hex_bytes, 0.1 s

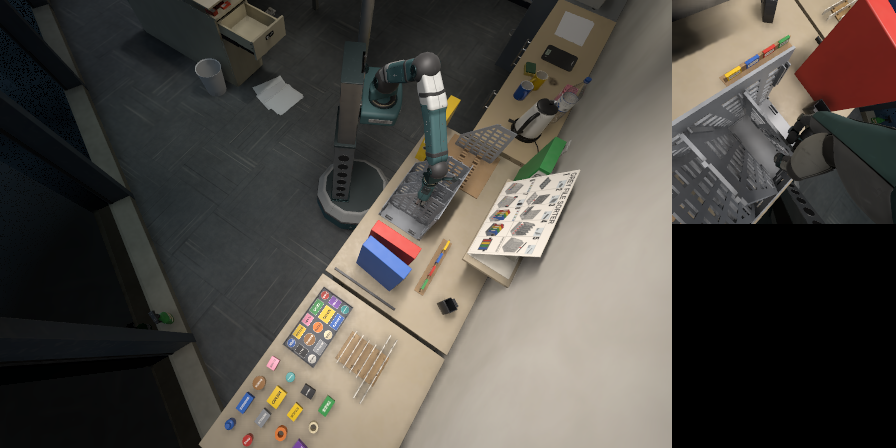R 446 1249 658, 27 79 56, -38 62 -69, 9, tips 18 51 120, 23 75 99, 4 76 105. Base. Camera 2286, 3 93 36, 100 -3 0

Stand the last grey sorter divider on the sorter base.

800800800800800800D70800800800800800800800800800800800800
